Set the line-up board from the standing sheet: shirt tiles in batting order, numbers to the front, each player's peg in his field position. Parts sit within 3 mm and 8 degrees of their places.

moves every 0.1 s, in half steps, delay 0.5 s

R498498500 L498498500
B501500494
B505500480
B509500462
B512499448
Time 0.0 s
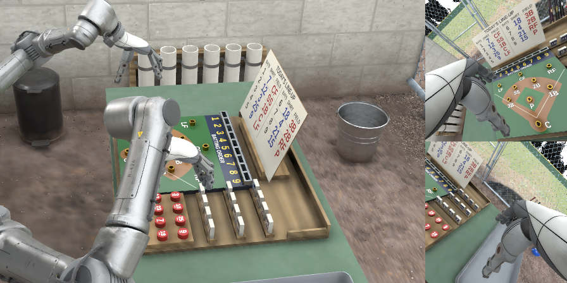C535 R491716508500600500591500541104t509490633i525612635m507613635r489613631e461704420 L457730649500600500409500459104t509510633i525388635m507387635r489387631e372728681

L501500496 B514499441
B514499442
B511500451
B507500467
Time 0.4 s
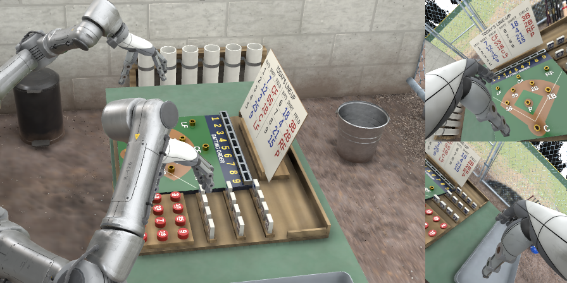C535 R491716501500600499593500536104t509490633i525612635m507613635r489613631e457704415 L465730644500600500407500464104t509510633i525388635m507387635r489387631e382728680

hold
hold
hold
hold
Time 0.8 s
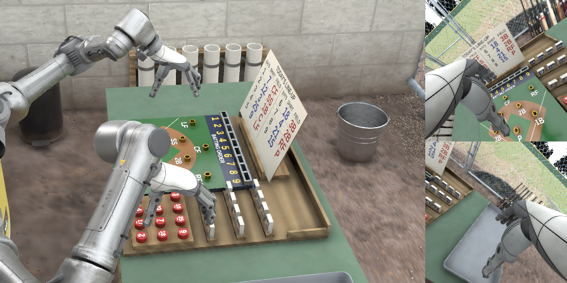C535 R492716479500600500598500520104t509490633i525612635m507613635r489613631e442704401 L489731624499600500402499480104t509510633i525388635m507387635r489387631e412728674

hold
R498500498
hold
hold
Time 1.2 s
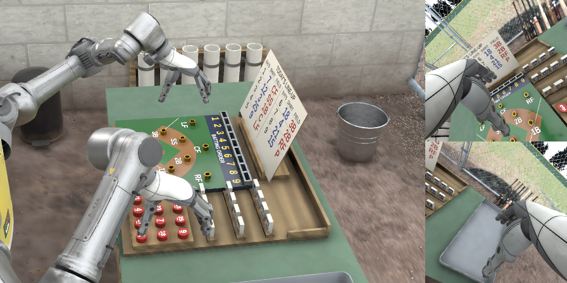C535 R490716476500600500598500518104t509490633i525612635m507613635r489613631e440704399 L491730621500600500402500482104t509510633i525388635m507387635r489387631e416728673

hold
hold
hold
Lr500503500
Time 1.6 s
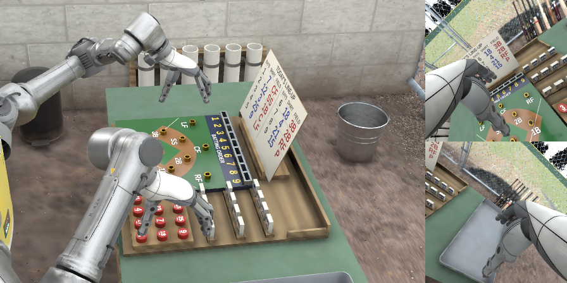C535 R490716476500600500598500518104t509490633i525612635m507613635r489613631e440704399 L491730621500600500402500482104t509510633i525388635m507387635r489387631e416728673

Lr499526500
Li501500500r499558481
Lr500561454
Lr501535447
Lr502511466
Lr501502488
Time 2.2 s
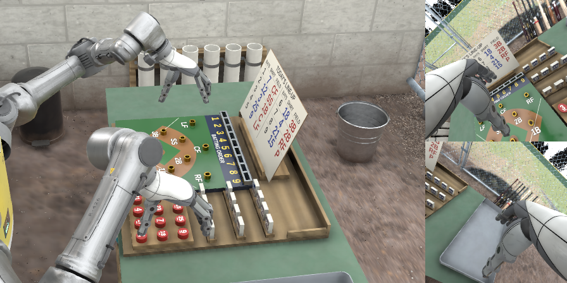C535 R490716476500600500598500518104t509490633i525612635m507613635r489613631e440704399 L491730621500600500402500482104t509510633i525388635m507387635r488396632e416728673

Lr501500494
L498500498t501496501i500503501m500502500
L502506488t501493501i500506501m500506500r500499497e500490500
L506512473t502490500i500509500m500509500e502476498
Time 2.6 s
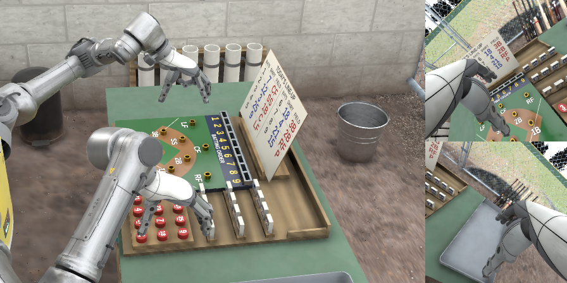C535 R490716476500600500598500518104t509490633i525612635m507613635r489613631e440704399 L491730621500600500402500482104t509510633i526388635m507387635r489456578e416728673

L512518458t502490500i500510500m500510500e507474495
L514526445t502490500i500509499m500510500e528490482
L518534435t502490500i500509500m500510500e544506471
L523538428t502490500i500510500m500510500e553520466
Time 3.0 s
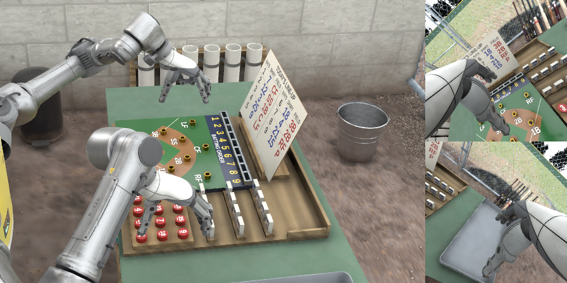C535 R490716476500600500598500518104t509490633i525612635m507613635r489613631e440704399 L492731620500600500402500482099t509506634i526391636m506390635r490456572e416727673

L523540426t502490500i500510500m500511500
L521540424t502490500i500511500m500511500
L521540424t502491500i500511500m500511500
L523540424t501491500i500511500m500510500
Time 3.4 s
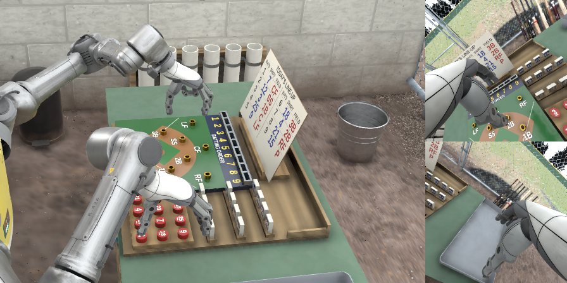C535 R490716476500600500598500518104t509490633i525612635m507613635r489613631e440704399 L495737609500600500402500482072t512493634i526404635m506403635r489456571e421724669

L523540426t501491500i500510500m500510500
L521538426t501491500i500506500m500505500
L521538426t500498500i500505500m500505500
L521540428t500497500m500504500
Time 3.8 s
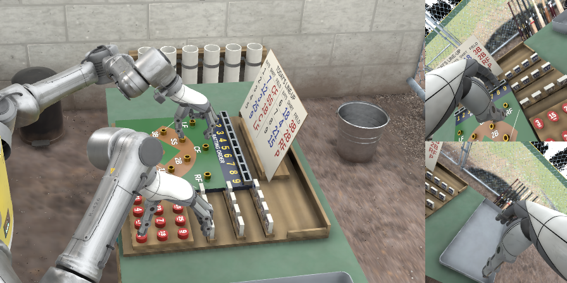C535 R490716476500600500598500518104t509490633i525612635m507613635r489613631e440704399 L501746593500600500402500482046t514480634i526418636m506418635r489456571e433729660

L521542428t500498499i500503499m500502499
L522544430t501489497i499506498m500505498r500500497
L519548436t500499500i500499500m500501500r500501500
L516550445t500498500i500501500m500502500r500501500e522524456
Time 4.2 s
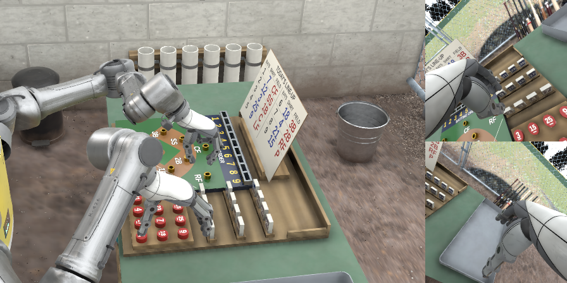C535 R490716476500600500598500518104t509490633i525612635m507613635r489613631e440704399 L506754577499600500402499482027t515471634i526428636m506427635r489456571e444734648

L512550458t500493498i500504499m500504499r500499498
L508546471t499502500i500499500m500499500r500499501
L502542484t499505502i500497501m500497501
L499534492
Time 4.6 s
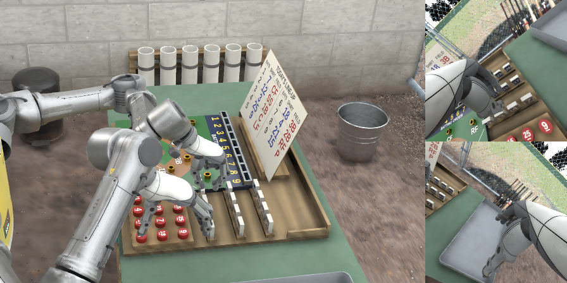C535 R490716476500600500598500518104t509490633i525612635m507613635r489613631e440704399 L511764562499600501402499482016t516464633i525433634m506432634r489457570e451740636

L498522498
L498512500
hold
hold
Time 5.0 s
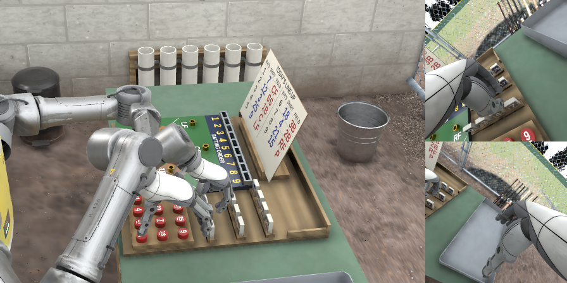C535 R490716476500600500598500518104t509490633i525612635m507613635r489613631e440704399 L514774555499600500402500482018t516466633i525432635m506431635r489456571e454745630

hold
hold
L496498503
L497496505
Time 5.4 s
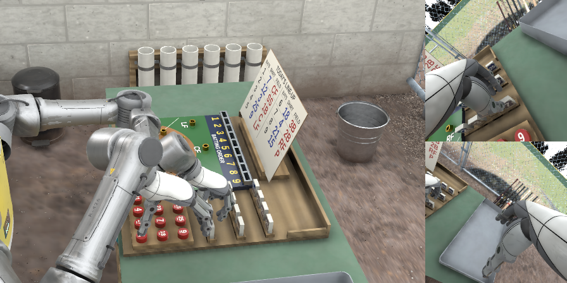C535 R490716476500600500598500518104t509490633i525612635m507613635r489613631e440704399 L514778554500600500402500482022t515469635i525431635m506430635r489456572e453747630

hold
L496496503
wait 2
L498528500
L498554500t501497500i500501500m500501500
L498554500t501493500i500505500m500504500
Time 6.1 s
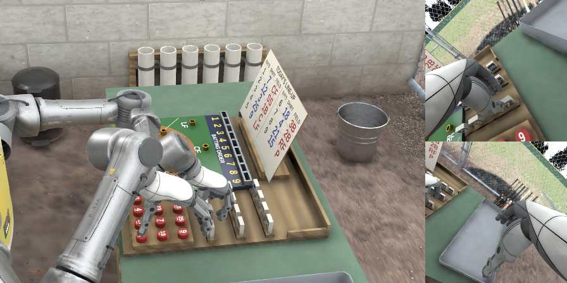C535 R490716476500600500598500518104t509490633i525612635m507613635r489613631e440704399 L513778555500600500402500482022t515469635i525431635m506430635r489456572e453747631

L498534500m500505500
L496516501t501494500i500505500m500505500
L496504503t501495500i500505500m500505500
Lt500500499i500503500m500505500
L498500502t501495498i500502499m500501499
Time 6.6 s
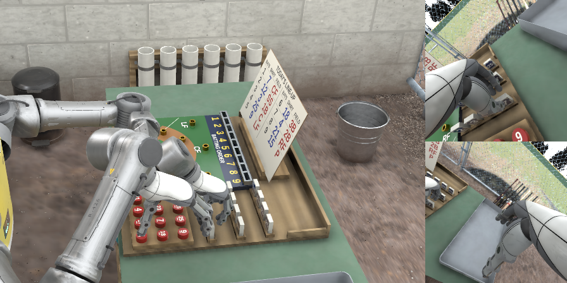C535 R490716476500600500598500518104t509490633i525612635m507613635r489613631e440704399 L513785554500600500402500482020t516467635i525431635m506431635r489456572e452752631

Lt502485495i499505498m500504498r500500497
Lt503477492i498508497m500507496
L496496501t502478492i498510496m500509496r500500497
L498482500t502479492i498511496r500500497e502486502
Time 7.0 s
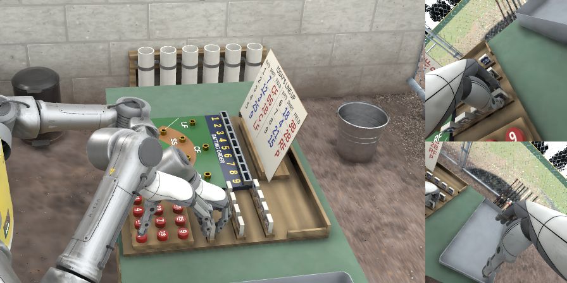C535 R490716476500600500598500518104t509490633i525612635m507613635r489613631e440704399 L513788554500600500402500482009t516462635i526437636m506436636r489456572e452753631

L498462502t502479492r500500497e506474499
L499436504t502479492r500500497e508464499
L498422512t502479492r500500497e507458503
L501428546500500498500t502479492r500499497e491462532
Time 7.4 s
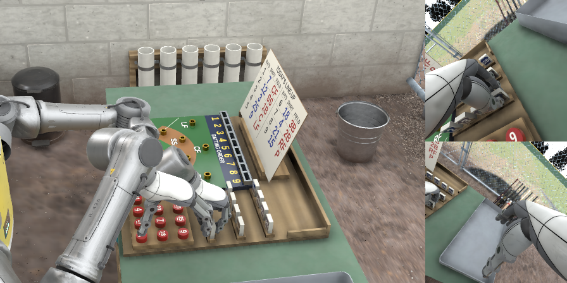C535 R490716476500600500598500518104t509490633i525612635m507613635r489613631e440704399 L513788554500600500402500482007t517460634i525437636m507437635r489456569e452754631

L502446583501500496500t502479492m499510495r500499497e474472557
L504472605t502479492e460482573
L505490613502500498500t502479492r500499498
L505498615504500497500t502479492m499509496
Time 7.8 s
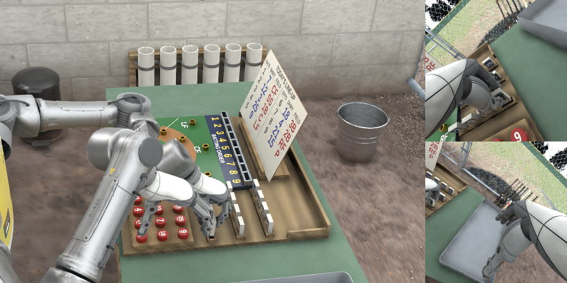C535 R490716476500600500598500518104t509490633i525612635m507613635r489613631e440704399 L514779555500600500402500482007t517460634i526437635m507437635r489456565e453746631

L507500614503500495500t502479492r499499499
L507500614t502479492
L505500615502498498500t502479492
L505500615504498497500t502479492e442490555
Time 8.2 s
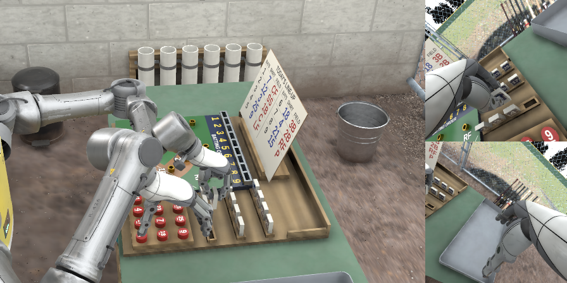C535 R490716476500600500598500518104t509490633i525612635m507613635r489613631e440704399 L515770572502600501402502482007t517460634i526437635m507437635r489455562e445742646

L505500615503500495500t502479492
L505498615503500495500t502479492
L505500615503500495500t502480492
L505498615t502480492
